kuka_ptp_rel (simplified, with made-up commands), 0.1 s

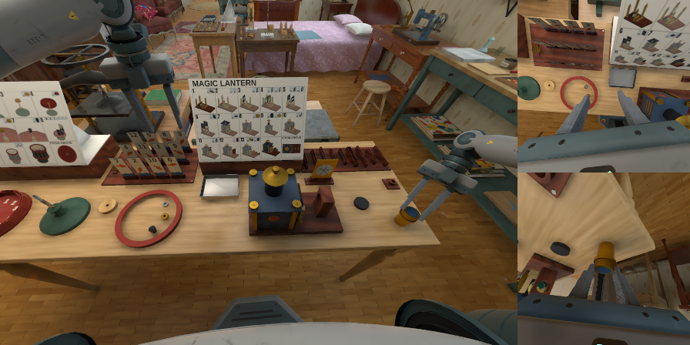R joints 95 75 -125 78 -48 93 43, 394 -538 65, -44 56 -70, -78 -62 0, 44. L joints 102 41 -82 103 -78 103 -106, 585 217 312, 0 0 -100, 18 -98 0, 68. Torso joints 707. Base. Camera 132 -8 620, 65 -5 -76, -8 -100 0

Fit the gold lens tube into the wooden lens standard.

R: PTP_REL {A1 1.58, A2 0.29, A3 0.60, A4 1.71, A5 -1.51, A6 1.33, A7 0.77}
R: GRIP(34.7)
L: PTP_REL {A1 0.01, A2 0.06, A3 0.02, A4 0.06, A5 0.02, A6 0.00, A7 0.01}
